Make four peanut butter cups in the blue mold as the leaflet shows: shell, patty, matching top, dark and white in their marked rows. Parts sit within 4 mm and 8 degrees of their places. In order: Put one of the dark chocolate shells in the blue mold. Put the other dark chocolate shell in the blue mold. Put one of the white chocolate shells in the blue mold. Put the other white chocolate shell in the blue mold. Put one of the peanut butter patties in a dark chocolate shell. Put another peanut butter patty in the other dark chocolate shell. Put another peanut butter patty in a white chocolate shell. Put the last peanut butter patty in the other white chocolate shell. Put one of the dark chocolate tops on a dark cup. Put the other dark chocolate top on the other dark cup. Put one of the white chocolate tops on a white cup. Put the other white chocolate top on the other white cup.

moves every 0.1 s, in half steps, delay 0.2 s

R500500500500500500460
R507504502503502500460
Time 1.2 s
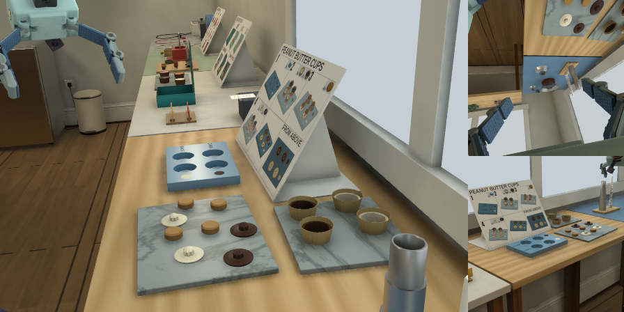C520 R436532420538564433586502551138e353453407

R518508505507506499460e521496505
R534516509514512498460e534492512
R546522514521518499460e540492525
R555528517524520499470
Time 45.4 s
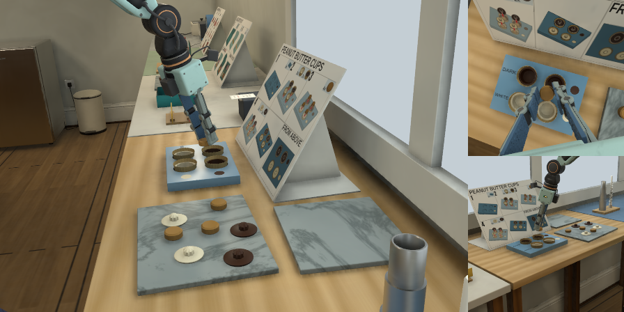C520 R477584519524595518563499422031e398468466

R509506547503494500500
R505502531
R504500516501498499500
hold
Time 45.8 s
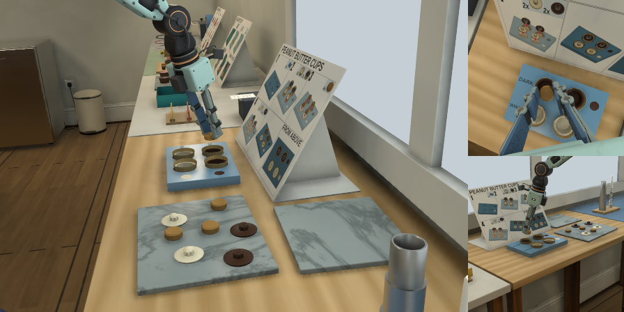C520 R480586530523595519566500425031e401473472

hold
hold
R501512501
R503522503503500500500
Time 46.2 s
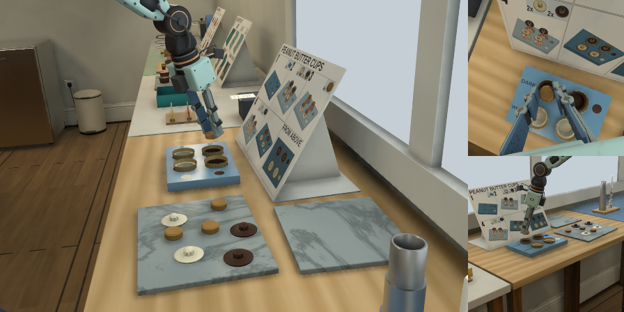C520 R480586531523595520567499425031e401473472

R501526501
R500524500
R500520500
R500518500
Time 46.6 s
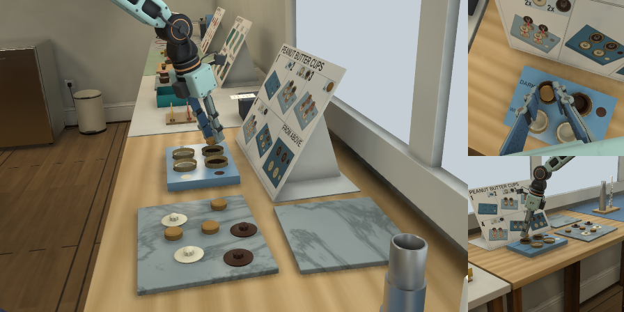C520 R480591531523595521567500425031e403475473

R500514500
R500510500
hold
hold
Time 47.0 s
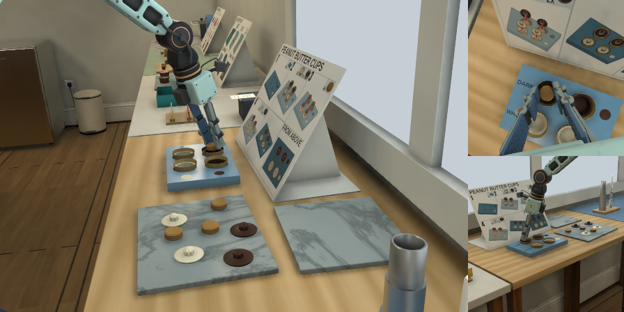C520 R480594531523595521566500425031e404476474

hold
R500500500500500500514
hold
hold
hold
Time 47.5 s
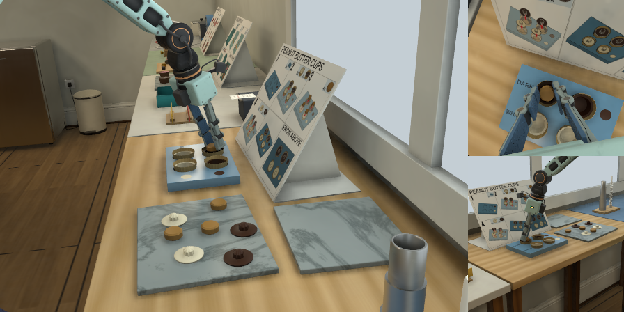C520 R480594531523595521566500425038e404476474

hold
hold
R500490500
R500474500
R500456489500502500500
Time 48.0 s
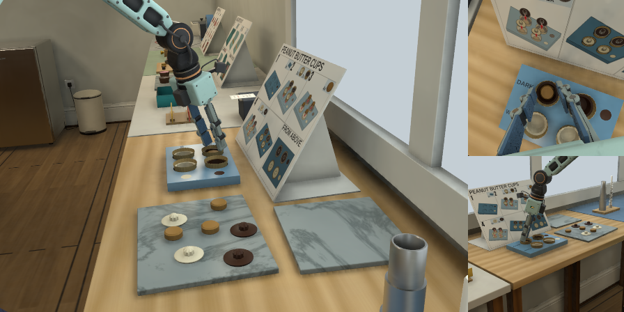C520 R480593531523595521566500425045e404476474

R502444468499504499500
R503450442500508500500
R507470420500512500500e481468463
R508488404499514501500
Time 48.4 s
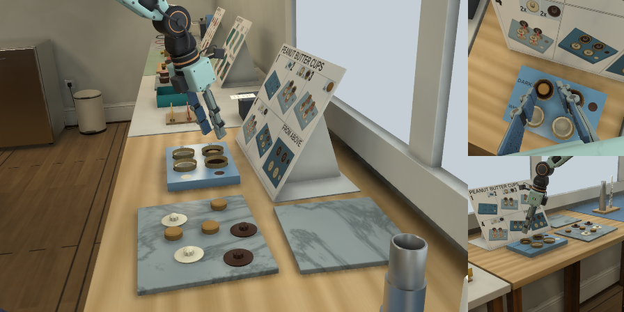C520 R480582524524595520564500423045e400469468

R506498404499514501500
R507502400500516500500
R506504401500516500500
R507506400500514500500
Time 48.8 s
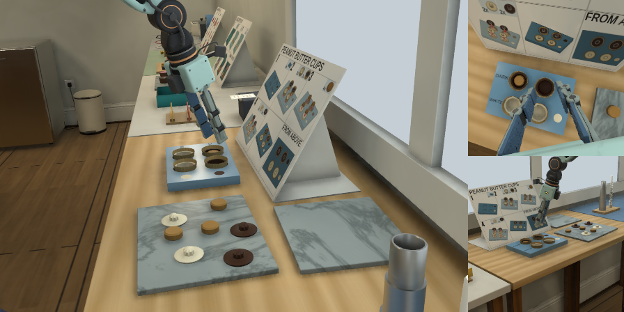C520 R482581503527595518555500416045e398463458

R509508398500514500500
R507510403499516501500
R505512407499514501500
R505512412499512499500
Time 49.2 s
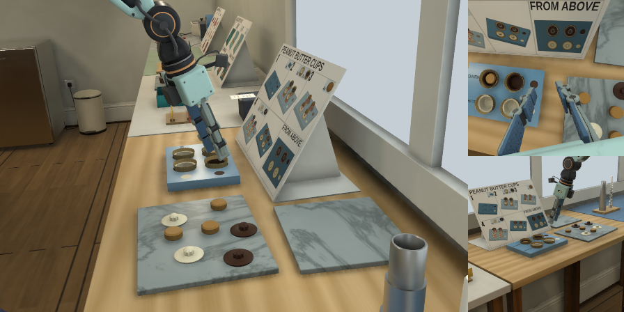C520 R483582481528595515545500411045e398459449

R505512424499512499500
R504510444500510500500
R504508458499506501500
R502504476499504501500
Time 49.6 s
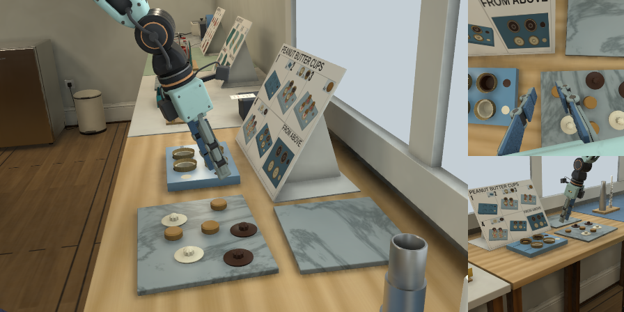C520 R484585464530595513537500407045e399458443

hold
hold
R500500500
hold
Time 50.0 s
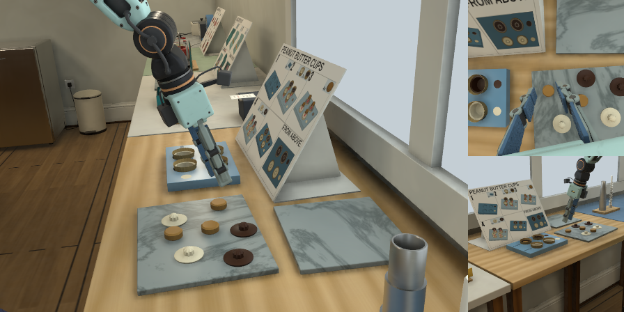C520 R484585461530595512536500407045e399458443

R500510500
R500524500
R499536499500500497500
R499540499
R500538500
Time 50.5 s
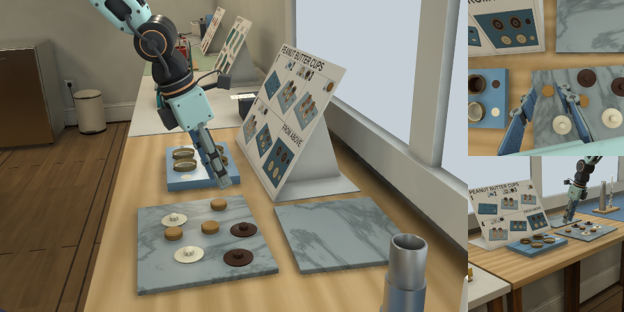C520 R484589461530595511535500407045e402459444

R500532500
R499526501
R500518500
R500510500
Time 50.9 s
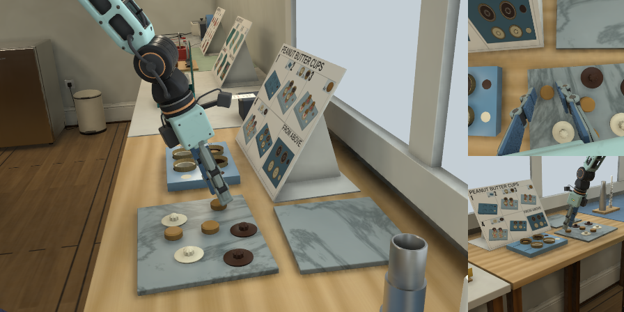C520 R484597460531594511535500406045e407462444

R500504500
hold
hold
R500500500500500500484
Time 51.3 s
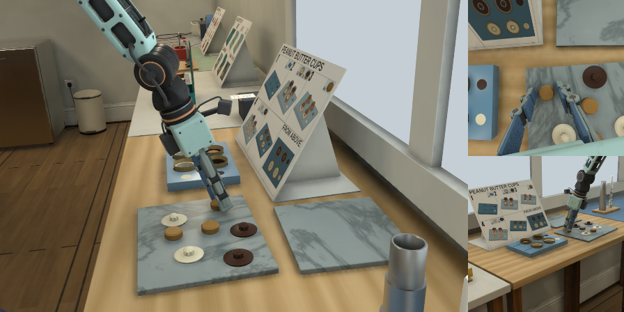C520 R484599460531594511535500407045e408462444

hold
hold
hold
hold
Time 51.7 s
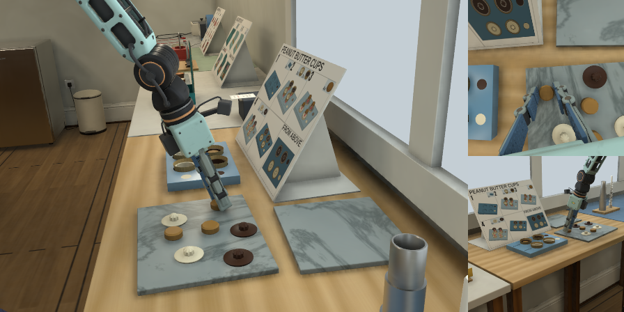C520 R484599460531594511535500407032e408462444

hold
R500480500500500500497
R500460503
R500440517501496501500
R499432537501494501500
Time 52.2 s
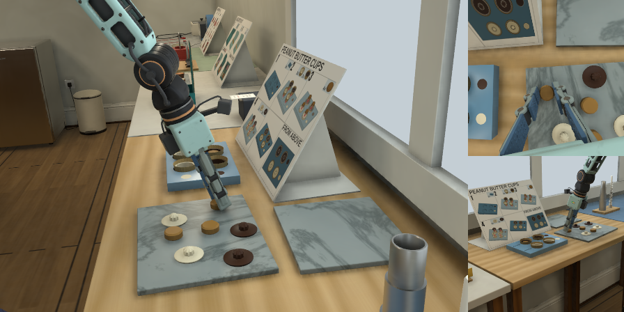C520 R484596461531594511535500407031e405461444

R495452565499492501500
R496478592497490500500e483506543
R497494605500488500500e494514549
R496500609500486500500
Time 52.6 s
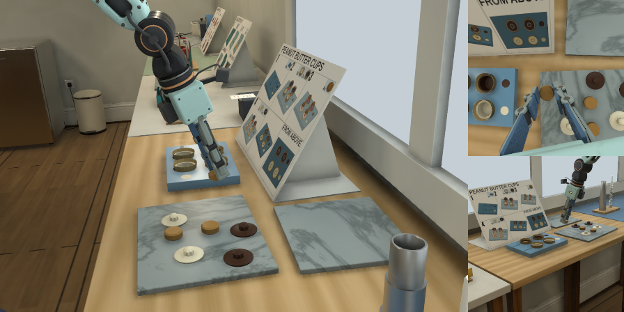C520 R483584471530595513540500409031e398459448

R494502602500488500500
R494506602500488500500
R496508592501488499500
R498508576501490499500
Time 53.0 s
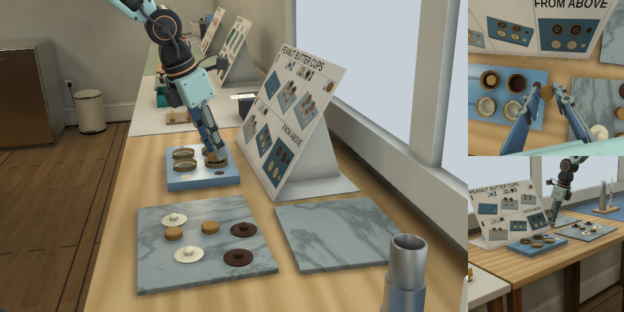C520 R483584495528595515549500413031e398463459

R497506555
R498504538501496501500
R500502517
R501500504501498499500
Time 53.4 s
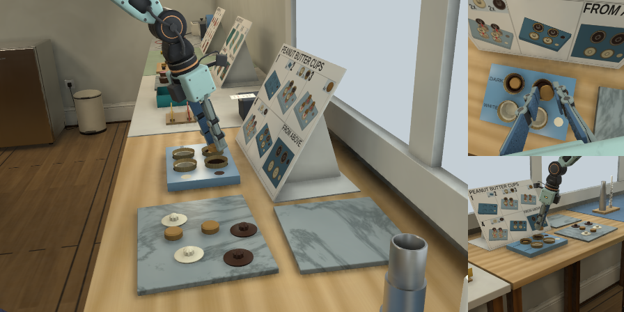C520 R482586510527595517554499416031e399467465

hold
hold
R501510499
R501520499501502501500
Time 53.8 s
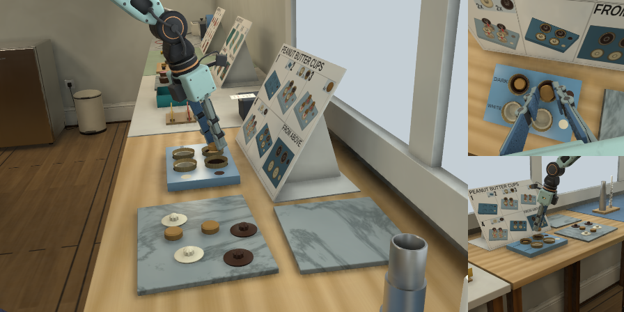C520 R482586511527595518555500417031e399467465

R501522501
R501520501
R500518500
R500516500
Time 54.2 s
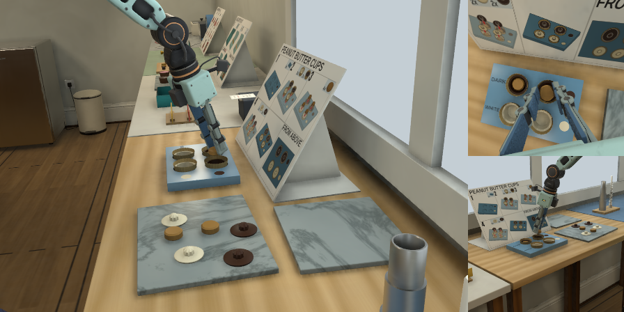C520 R482590511527595518554501416031e402469466

R500510500
R500508500
hold
hold
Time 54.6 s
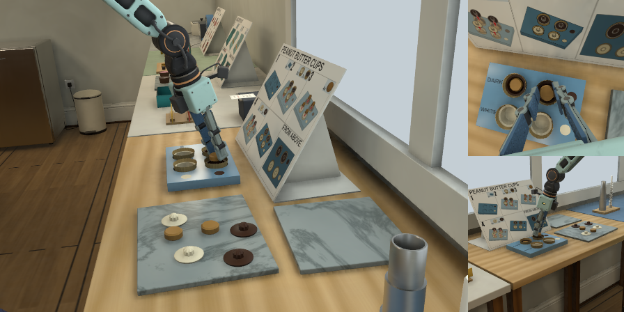C520 R482593511527595518554501416031e403470467

hold
R500500500499500499514
hold
R499500501500500500500
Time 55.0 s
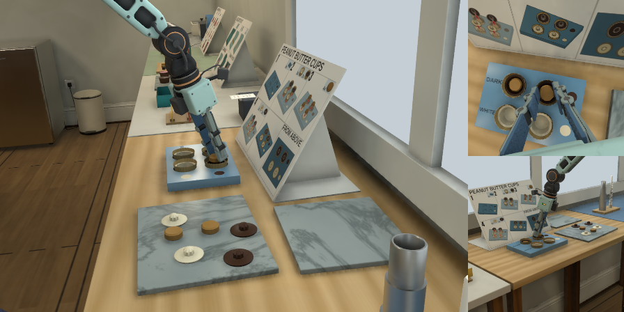C520 R482593511527595518554500416031e403470467

R500500500
R500498500
R500482500
R500464494
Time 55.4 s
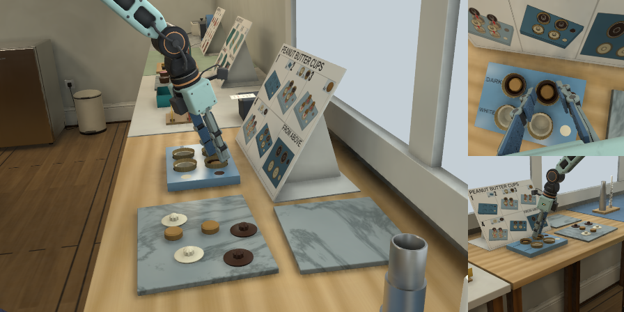C520 R482593511527595518554500416045e402470467

R499448476499502499500
R499444452500506500500
R498458425500510500500
R500480404499512501500
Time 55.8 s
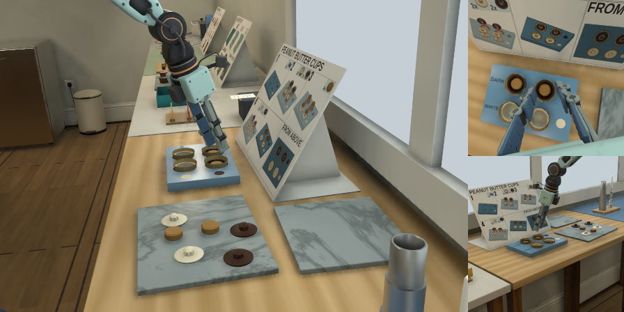C520 R482583506528594517553500415045e398465461

R497496398499512501500
R499502397499512501500
R499504400499512501500
R499506400499512501500
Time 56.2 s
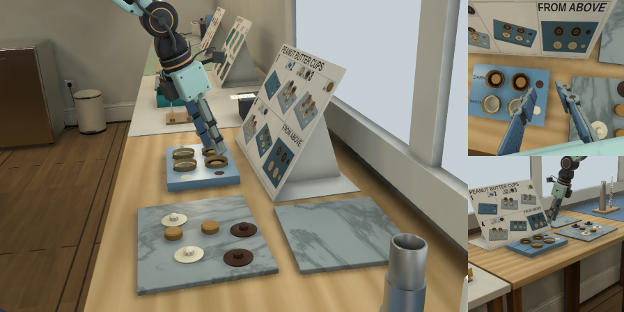C520 R481581484529595514545500411045e395459451

R497508395499512501500
R499510397499512501500
R499514400499512501500
R498514402499512501500
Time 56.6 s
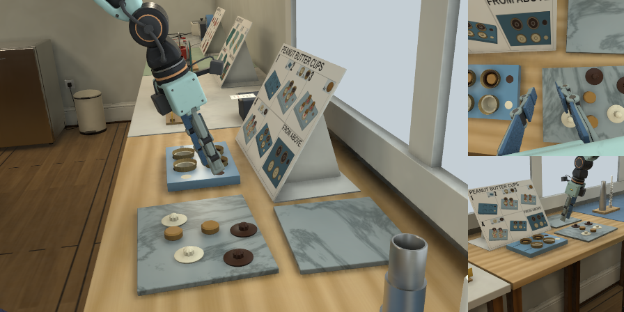C520 R481582462530595511537500407045e395456442

R500512415500510500500
R499512432500508500500
R499510449499508501500
R500506465
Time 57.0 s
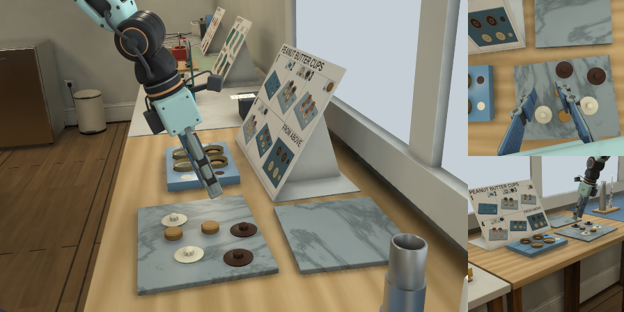C520 R480585443530595510530500404045e396456435

R501504480
hold
hold
hold
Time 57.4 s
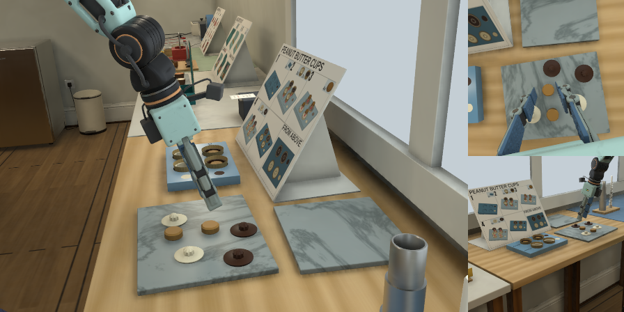C520 R480586438530595509527500404045e397456434

R500516500
R501532501500502500500
R501538501
R500538500
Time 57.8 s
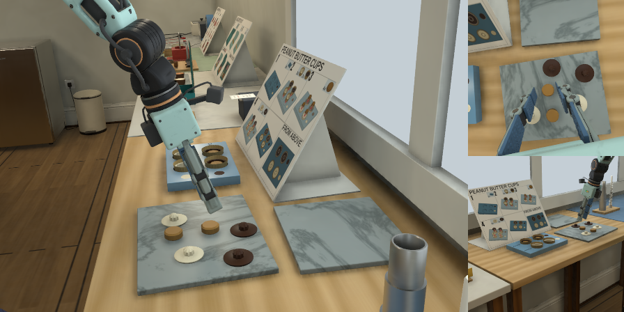C520 R480589438530595508527500404045e400457435

R500532500
R500528500
R500520500
R500514500
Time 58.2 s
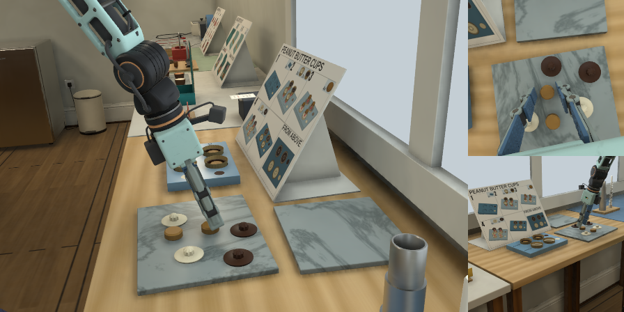C520 R480597438530595508526500404045e406459435

hold
hold
hold
R500500500500500500484
hold
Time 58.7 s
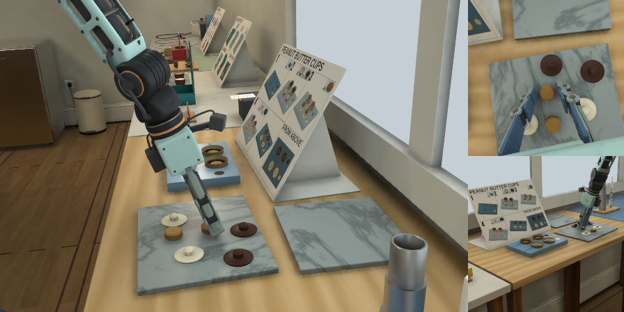C520 R480599438530595508526500404045e407460435

hold
hold
hold
hold
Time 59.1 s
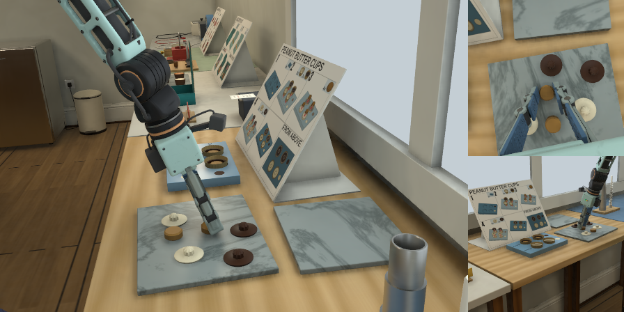C520 R480599438530595508526500404032e407460435

R500500500500500500497
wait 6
R500482500
R500462503e467488512
R494446517500498500500e453482514
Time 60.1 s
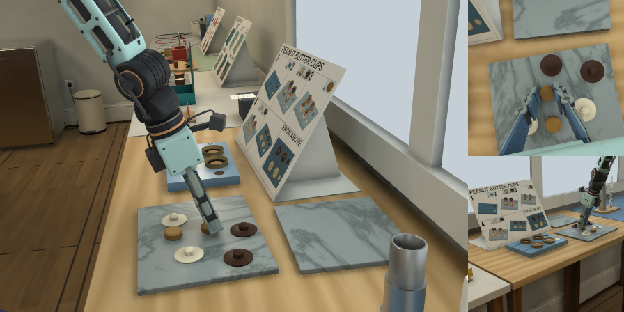C520 R480597438530595508527500404031e406459435

R490438537500494500500e445480511
R487450562500490500500
R481472584499488501500
R479486594499488501500
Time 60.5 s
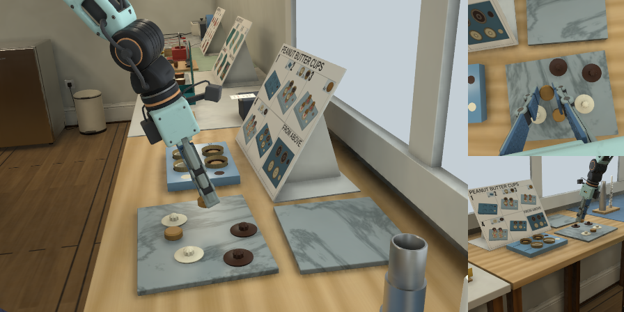C520 R479585446530595510531500405031e395455437

R479490600500486500500
R479494597500486500500
R477498598501486501500
R479498597503484500500
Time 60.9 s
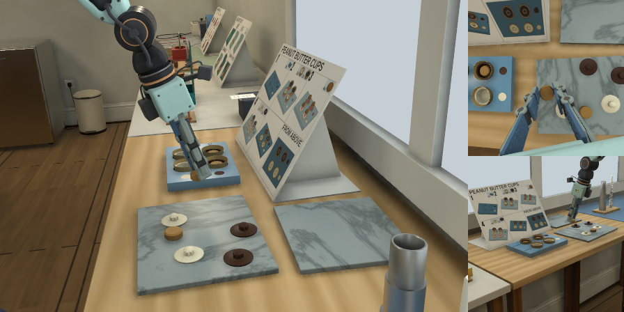C520 R474582468528595512540499408031e391455443

R477500598501484499500
R477502601500486500500
R477504601500486500500
R480504598501486499500
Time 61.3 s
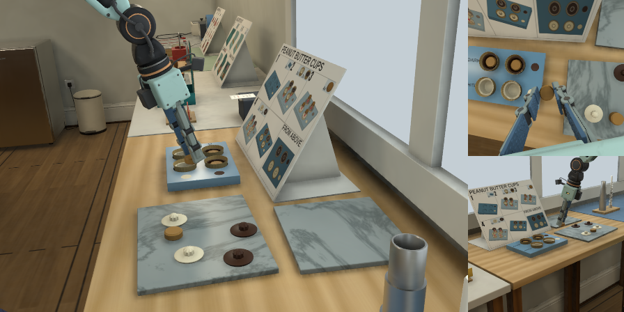C520 R469583490527595515550499414031e390457450

R477504598503484500500e496518545
R479506594501486501500e497520547
R479508594500486500500
R482508580501488499500
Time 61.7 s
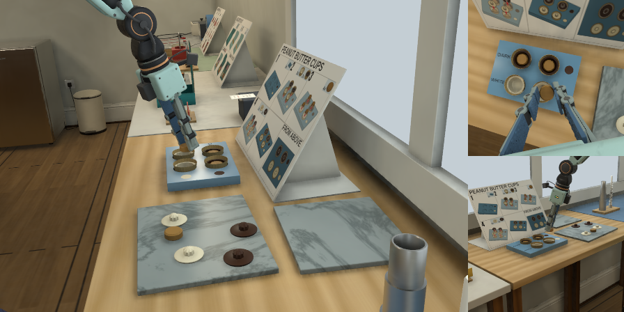C520 R465584512525595518559500420031e389461461

R485506569501490499500
R490504551501492499500
R493504534501494501500
R497502514
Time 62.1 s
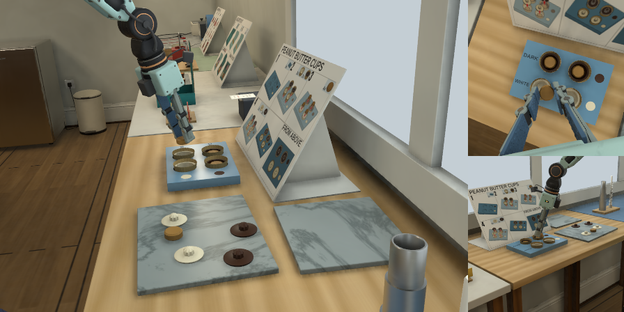C520 R462586527524595519565499424031e389465468

R498500504
R499500501501500499500
R500500500
hold
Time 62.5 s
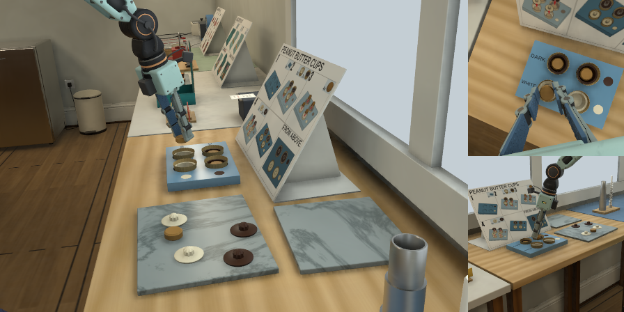C520 R461586529523595520566500425031e390466469

R501502499
R499510499
R499520499
R500522500
R500520500
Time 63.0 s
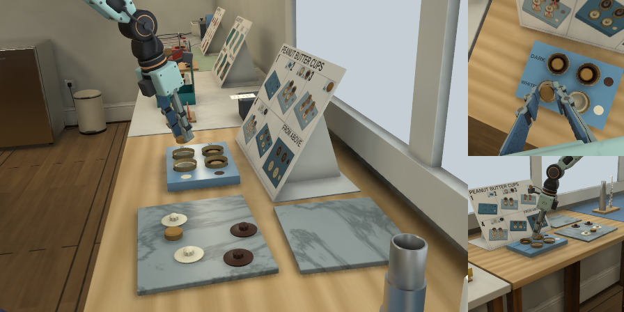C520 R461587529523595521566500425031e391467469

R500518500
R500516500
R500512500
R500508500
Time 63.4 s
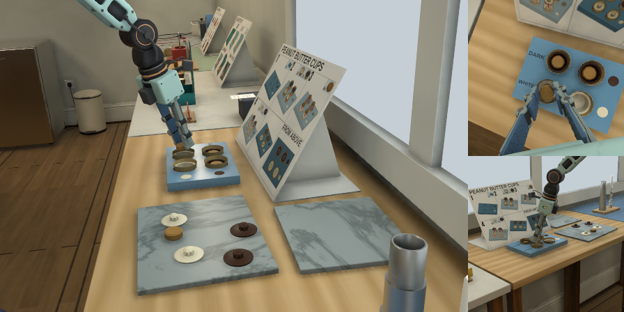C520 R461592528523595521566500425031e392468471

R500504500
hold
hold
R500500500500500500514
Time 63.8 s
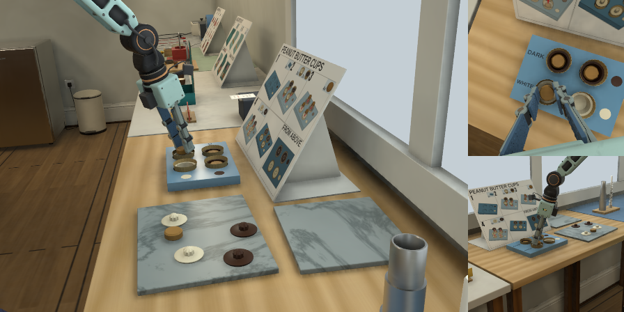C520 R461593528523595521566500425031e392469471

hold
hold
hold
R500490500
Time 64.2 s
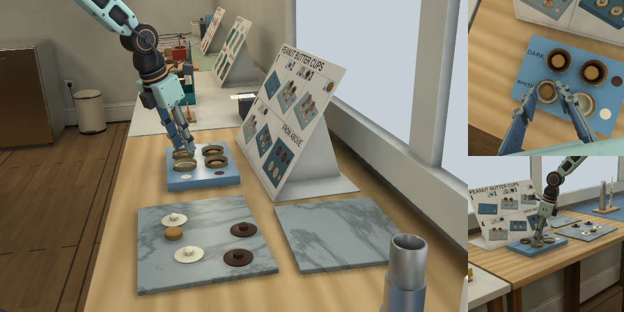C520 R461593528523595521566500425045e392469471

R500474500
R500456486
R501446463499498501500
R502452438499496501500
